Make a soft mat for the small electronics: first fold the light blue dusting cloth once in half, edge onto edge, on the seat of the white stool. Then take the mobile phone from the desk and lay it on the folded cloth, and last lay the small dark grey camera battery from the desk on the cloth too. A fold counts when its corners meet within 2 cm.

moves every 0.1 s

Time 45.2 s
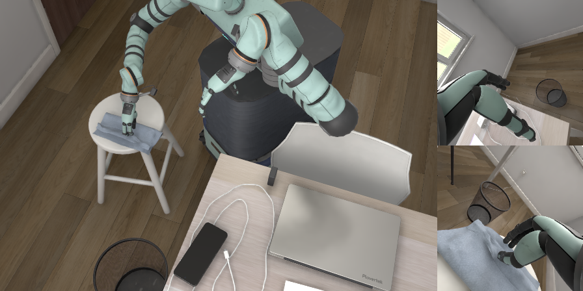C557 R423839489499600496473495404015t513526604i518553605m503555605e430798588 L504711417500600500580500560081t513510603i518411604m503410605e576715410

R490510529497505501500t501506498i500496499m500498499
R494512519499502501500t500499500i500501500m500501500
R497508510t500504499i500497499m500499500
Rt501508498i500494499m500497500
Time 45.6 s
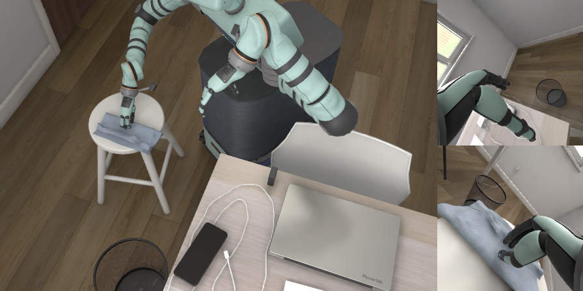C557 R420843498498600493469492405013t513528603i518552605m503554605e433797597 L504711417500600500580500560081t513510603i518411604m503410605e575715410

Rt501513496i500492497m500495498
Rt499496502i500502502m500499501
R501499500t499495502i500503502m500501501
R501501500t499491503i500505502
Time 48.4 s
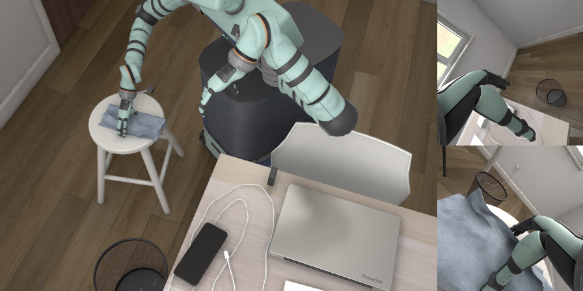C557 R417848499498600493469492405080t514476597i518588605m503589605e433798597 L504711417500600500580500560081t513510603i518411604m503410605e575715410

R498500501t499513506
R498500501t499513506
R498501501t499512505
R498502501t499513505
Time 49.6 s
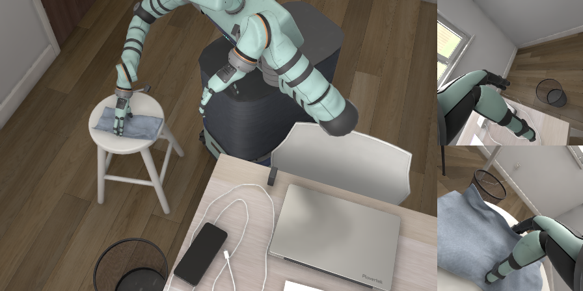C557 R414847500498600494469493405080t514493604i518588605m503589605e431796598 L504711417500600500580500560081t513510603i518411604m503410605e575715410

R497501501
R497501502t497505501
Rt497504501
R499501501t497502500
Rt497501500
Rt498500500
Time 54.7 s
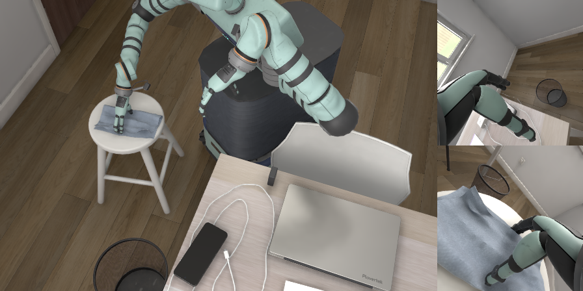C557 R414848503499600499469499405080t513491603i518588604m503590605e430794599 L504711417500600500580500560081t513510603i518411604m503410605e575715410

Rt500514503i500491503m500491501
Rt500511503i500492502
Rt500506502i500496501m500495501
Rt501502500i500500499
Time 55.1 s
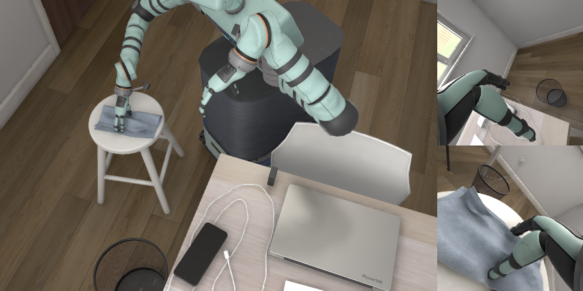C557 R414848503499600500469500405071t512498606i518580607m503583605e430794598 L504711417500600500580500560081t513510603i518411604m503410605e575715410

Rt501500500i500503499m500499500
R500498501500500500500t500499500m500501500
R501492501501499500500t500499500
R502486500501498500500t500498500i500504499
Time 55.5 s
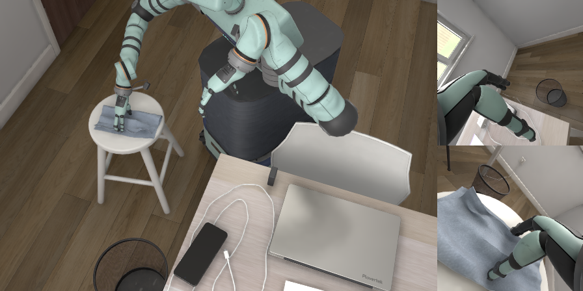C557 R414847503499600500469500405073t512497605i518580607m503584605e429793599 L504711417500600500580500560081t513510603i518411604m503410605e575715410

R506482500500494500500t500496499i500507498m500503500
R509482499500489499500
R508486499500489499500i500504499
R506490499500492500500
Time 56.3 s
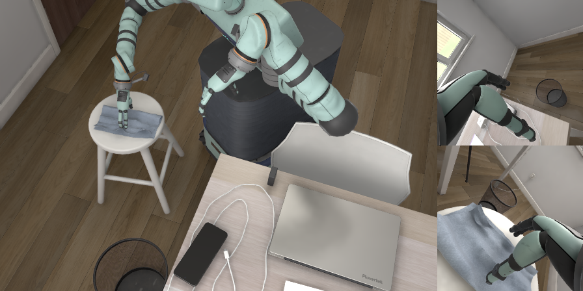C557 R418839503500600500486500401080t512493604i518586605m503587606e424787599 L504711417500600500580500560081t513510603i518411604m503410605e575715410

R502499500500498500500t501506500i500496500m500496500
R503499500499495500500t501511500i500491500m500490500
R504499500499491500500t500512500i500489500m500489500
R506498500499489500500t500511500i500490500m500489500
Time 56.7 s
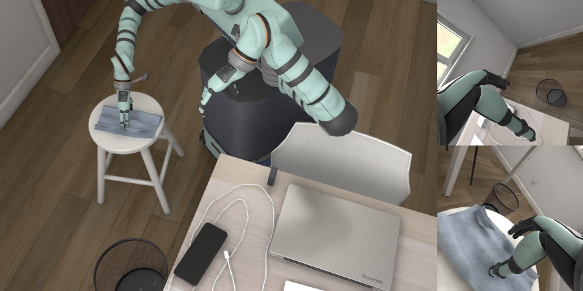C557 R419839503500600500494500400062t513503605i518577606m503578606e423786599 L504711417500600500580500560081t513510603i518411604m503410605e575715410

R507498500500487500500t500512500i500489500m500488500
R508499499500486499500t500513500i500489500m500488500
R508499499499486499500t500511500i500489500m500488500
R507498500499486500500t500501500i500499500m500499500
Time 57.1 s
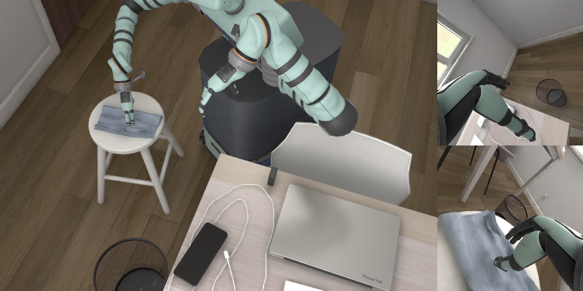C557 R422839502500600499514499401034t513517605i518564606m504564606e421783598 L504711417500600500580500560081t513510603i518411604m503410605e575715410

R507499500499485500500t500507499i500495499m500497499
R508499499499485499500t500503500i500496500m500496500
R508498499499486499500t500504499i500495499m500497499
R508498500500486500500t500499500i500499500m500499500
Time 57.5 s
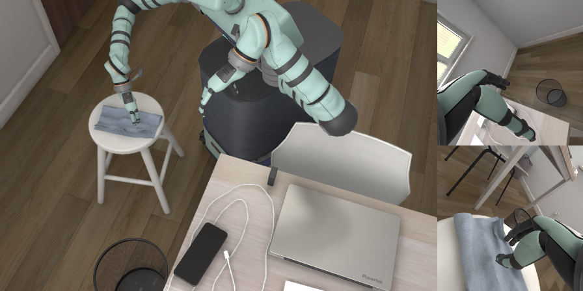C557 R425839502501600497536497407026t513521604i517559605m504560605e419782595 L504711417500600500580500560081t513510603i518411604m503410605e575715410

R508499500500486500500t500499500m500499500
R508500499499486499500
R508504500499488499500
R507507500500491500500
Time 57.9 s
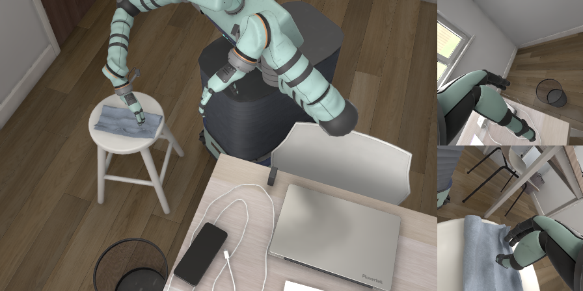C557 R429840501502600497554496416026t513520604i517559605m504559605e418782592 L504711417500600500580500560081t513510603i518411604m503410605e575715410

R506510500500494500500
R505511500500497500500
R503507500500499500500
hold
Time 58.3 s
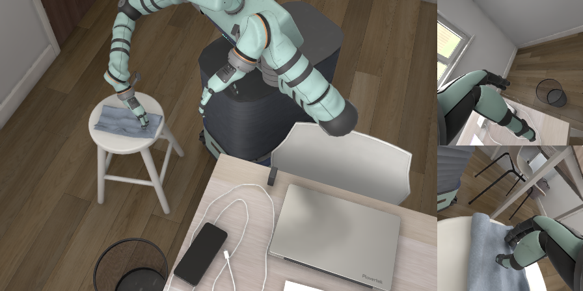C557 R431844501502600497559496420026t513520604i517559605m504559605e419785590 L504711417500600500580500560081t513510603i518411604m503410605e575715410

hold
hold
R501499501
R501502501
R500504501
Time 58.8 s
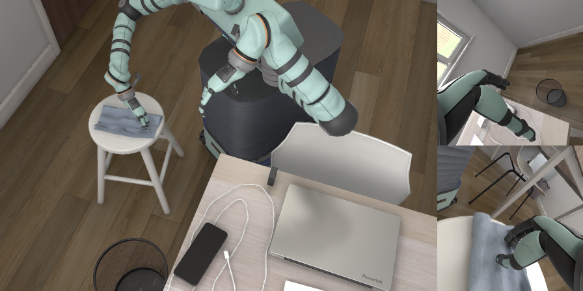C557 R431845501502600497559496420026t513520604i518559605m504559605e419785590 L504711417500600500580500560081t513510603i518411604m503410605e576715410

R500504501
R501504500
R501504500
R501505501
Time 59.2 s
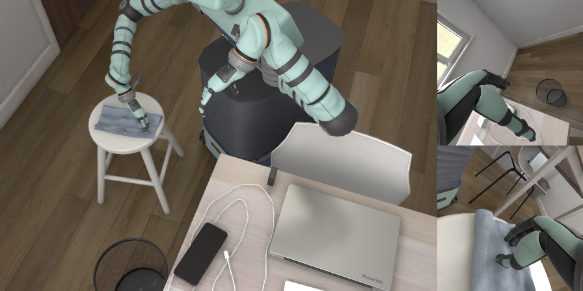C557 R431847501502600497559496419026t513520604i517559605m504559605e420786590 L504711417500600500580500560081t513510603i518411604m503410605e575715410

R501505501
R500498501
R500498501
hold
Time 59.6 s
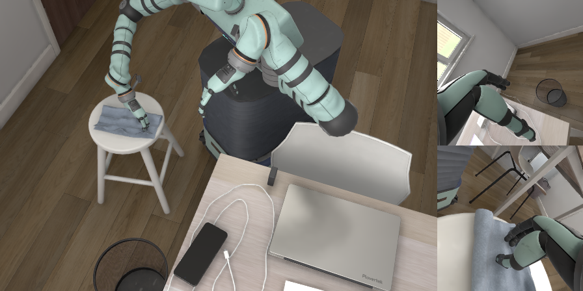C557 R431847501502600497559497419026t513520604i517559605m504559605e420786590 L504711417500600500580500560081t513510603i518411604m503410605e575715410

hold
hold
hold
Rt500494500i500505500m500505500
R501500500t500487500i500510500m500511500
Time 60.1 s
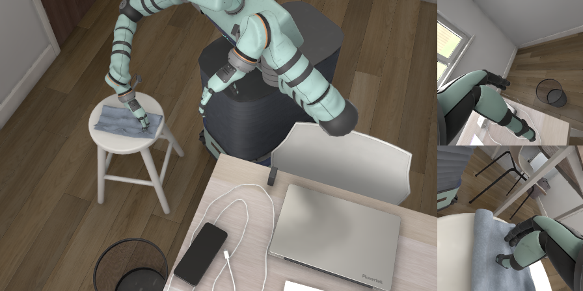C557 R431847501502600497559496419028t513519604i518560605m504560605e420786590 L504711417500600500580500560081t513510603i518411604m503410605e575715410

R501500499t500479500i500515500m500515500
R501500499500499501500t501473498i500517500m500517500
R501501500t501475497i500513500m500513500
R501501500500500500500t501482497
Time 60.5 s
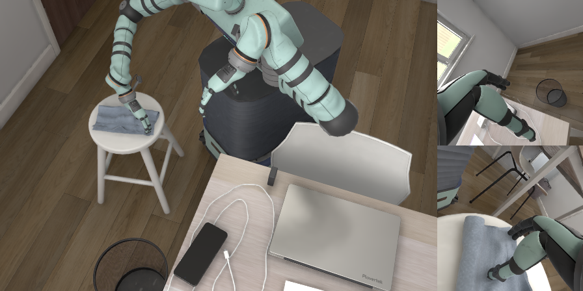C557 R431848501502600497560497420072t513493604i518579606m503578605e420787589 L504711417500600500580500560081t513510603i518411604m503410605e575715410

R502500499m500505500
Rt500498500m500504500
R501500499t499509502
R501501499t499511503i500499500m500499500
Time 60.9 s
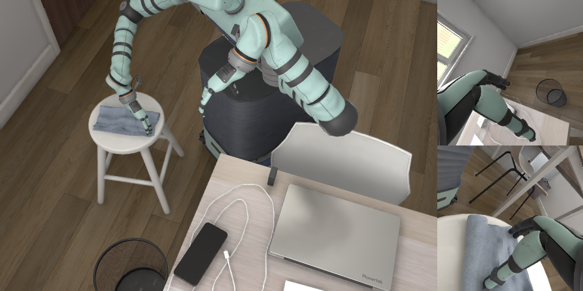C557 R432848500502600497560497420080t513486602i518582605m503582605e420787589 L504711417500600500580500560081t513510603i518411604m503410605e575715410

Rt500516504i500495501m500496500
R502501500t500519504i500491501m500494500
R502501499t500521503i500490501m500494500
R502502499500500500500
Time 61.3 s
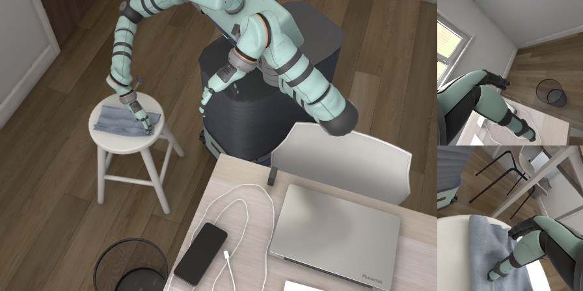C557 R432847500501600498560498420063t512499606i518574606m504576605e420787588 L504711417500600500580500560081t513510603i518411604m503410605e575715410

R502502499500500500500t501512500i500497500
Rt501505500i500501500
R501501499500500500500t501501499i500502499
Rt501500499
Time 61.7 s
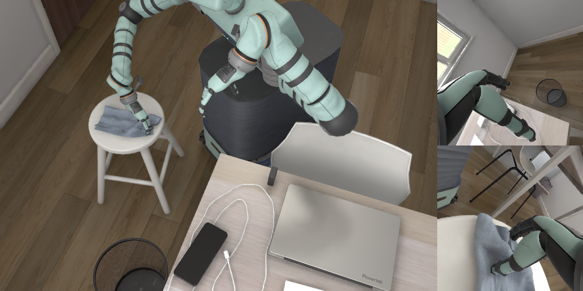C557 R432847499500600499560499420056t512505605i518572606m504575605e420787588 L504711417500600500580500560081t513510603i518411604m503410605e575715410

R502500500501499501500t501499499i500502499
Rt501501500i500501500m500498501
R501500501500500500500m500497500
Ri500499500
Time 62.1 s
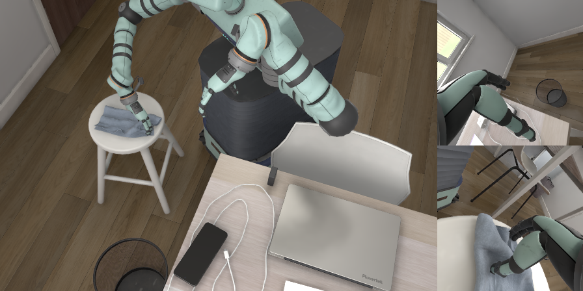C557 R432847499500600499560500420056t513505605i517573606m503573605e420787587 L504711417500600500580500560081t513510603i518411604m503410605e575715410

R500500501m500498500
Rt500499500
Ri500501500m500500501
Rt500494500i500506501m500506501
R501500500t500488499i500513500m500514501
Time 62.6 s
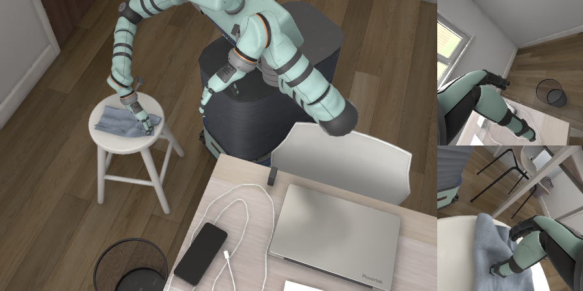C557 R432847499500600499560500420062t512501605i517577606m503575605e420787587 L504711417500600500580500560081t513510603i518411604m503410605e575715410

Rt500487498i500514499m500517500
Rt500491498i500511497m500514499
Rm500510499
R501500500i500502499m500506499
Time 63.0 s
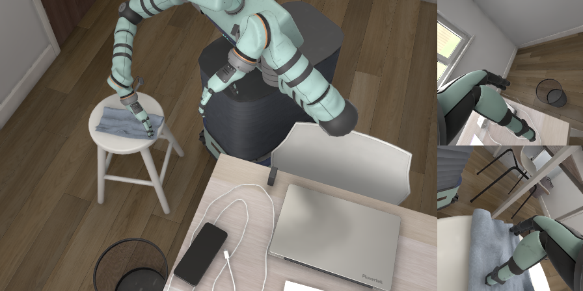C557 R432848499500600499560499420080t512490603i517587605m503591605e420787587 L504711417500600500580500560081t513510603i518411604m503410605e575715410

hold
R501499500
R501499500i501503499
R501499500500501500500i501504499m500500501
hold
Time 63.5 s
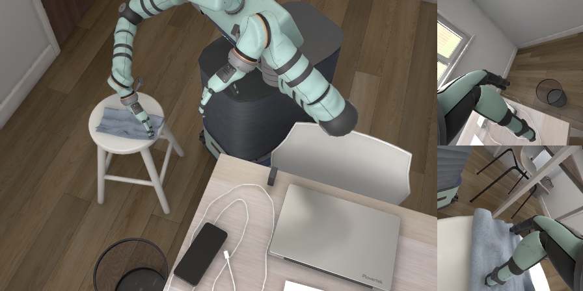C557 R433848498500600499560499420080t512490603i518588605m503593605e420787587 L504711417500600500580500560081t513510603i518411604m503410605e575715410

Rm500499500
Ri499500500m500498500
Ri500499500m500498500
Rm500497500
hold
Rm500497500
Rm500498501
Rm500498501
hold
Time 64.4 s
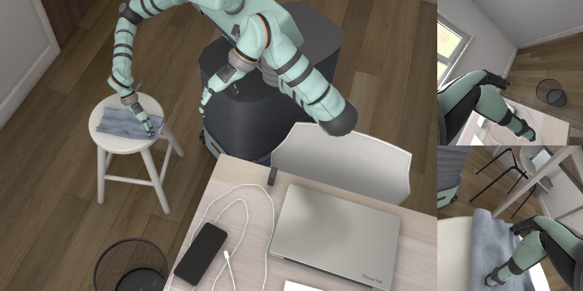C557 R433848498500600499559499419080t512490603i518589604m503590605e420787587 L504711417500600500580500560081t513510603i518411604m503410605e575715410

hold
Rm500498501
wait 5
Rm500497500
hold
R500495501
R500485501
R497478501501503500500m500501500
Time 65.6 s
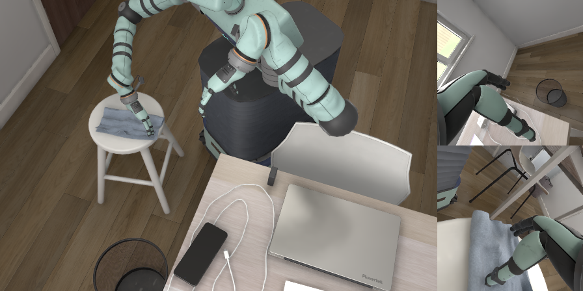C557 R433845499500600499559499419080t512490603i518589604m503587605e419786587 L504711417500600500580500560081t513510603i518411604m503410605e575715410

R489480502501510500500m500502500
R483486502500516500500
R480491503500518500500
R479493504500519500500
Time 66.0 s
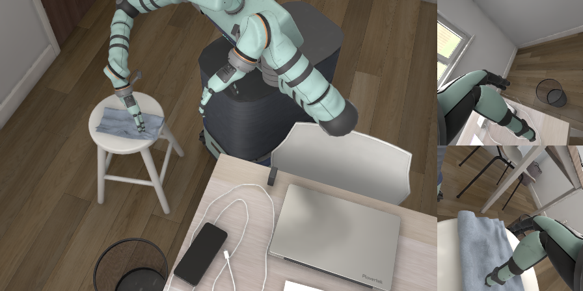C557 R426839499500600500541500409080t512490603i518589604m503589605e417782591 L504711417500600500580500560081t513510603i518411604m503410605e576715410

R480494504500519500500
R480494504500519500500
R480495504500519500500
R480495504500518500500
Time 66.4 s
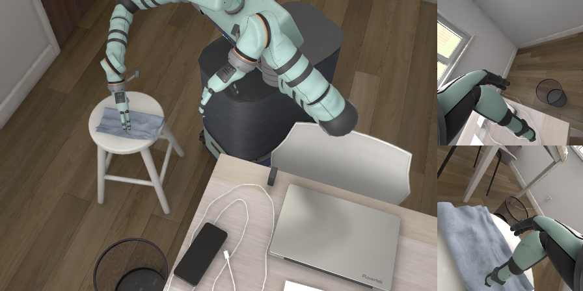C557 R417837501501600500513500401080t512490603i518589604m503589605e418780595 L504711417500600500580500560081t513510603i518411604m503410605e576715410

R480495504500518501500
R482494503500517501500
R487496503500513500500
R492497502500508500500
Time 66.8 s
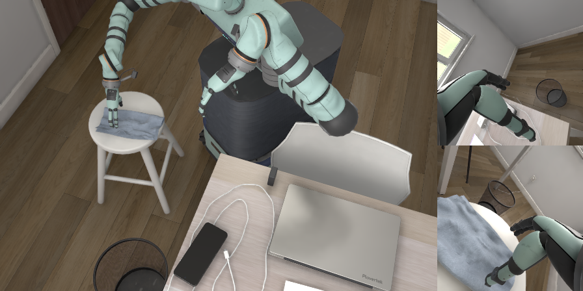C557 R409835502501600500489500401080t512490603i518589604m503589605e418780597 L504711417500600500580500560081t513510603i518411604m503410605e575715410

hold
R500498500
hold
hold
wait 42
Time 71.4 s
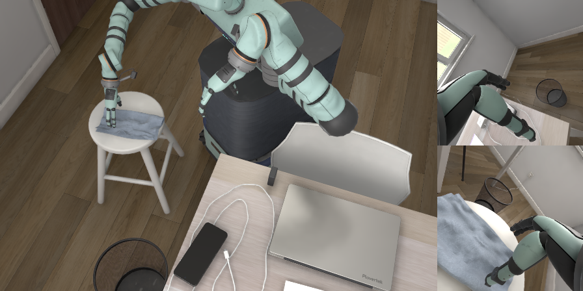C557 R408835502501600500486501401080t512490603i518589604m503589605e419780597 L504711417500600500580500560081t513510603i518411604m503410605e575715410

R491501505503500500500
R481504509506500500500
R474507512509501499500
R471509513510501499500
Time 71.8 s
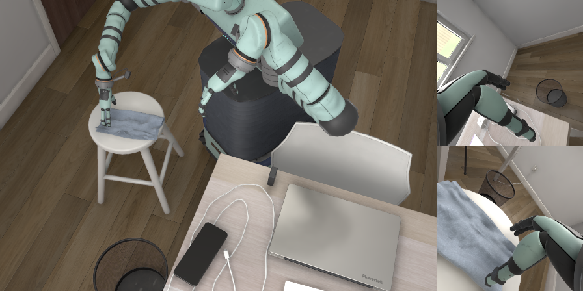C557 R401838505502600509486509401080t512490603i518589604m503589605e416778595 L504711417500600500580500560081t513510603i518411604m503410605e575715410

R477511510507500500500
R486512504503500500500
R494507501
hold
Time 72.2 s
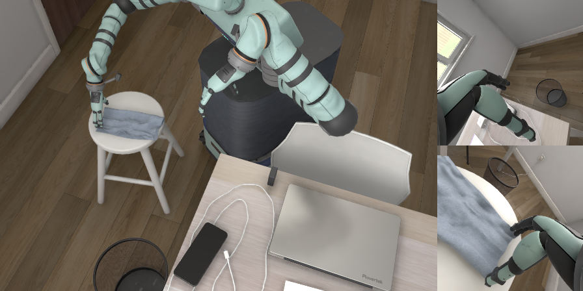C557 R393843508502599515486515402080t512490603i518589604m503589605e416778592 L504711417500600500580500560081t513510603i518411604m503410605e576715410

hold
hold
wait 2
R500501500
R500503499
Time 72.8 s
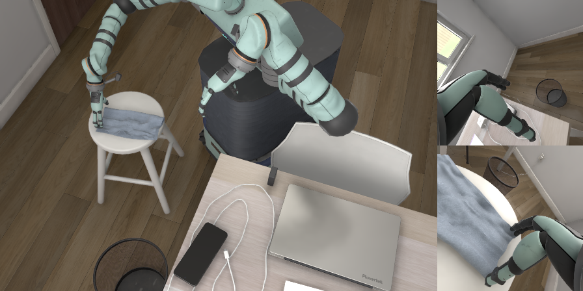C557 R393843508502599515485515402080t512490603i518589604m503589605e416778592 L504711417500600500580500560081t513510603i518411604m503410605e576715410

R501504499
R501504499
R500504500
R500504500
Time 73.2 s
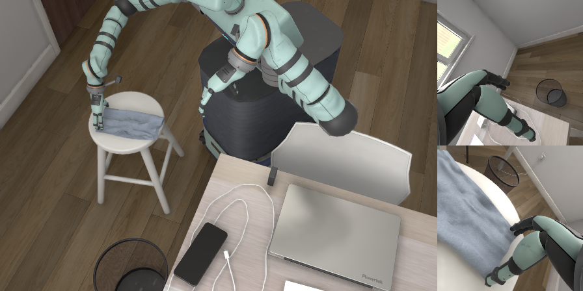C557 R393845507502599515485515402080t512490603i518589604m503589605e416780591 L504711417500600500580500560081t513510603i518411604m503410605e576715410

R501504500
R501498501
Rm500502500
hold
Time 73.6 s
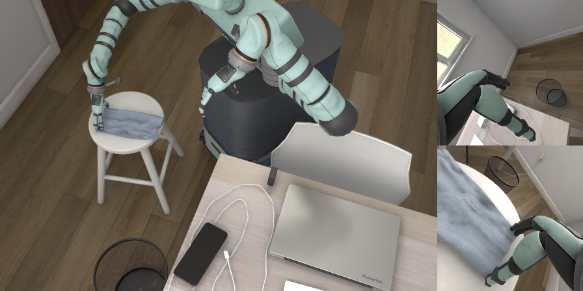C557 R393846507502599515485515402080t512490603i518589604m503589605e416780591 L504711417500600500580500560081t513510603i518411604m503410605e575715410

hold
hold
Rm500501500
hold
Rm500501500
hold
hold
hold
hold
hold
hold
hold
hold
hold
hold
hold
hold
hold
hold
hold
hold
Rm500500501
hold
hold
Rm500500499
Rm500500499
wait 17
Rm500500501
hold
hold
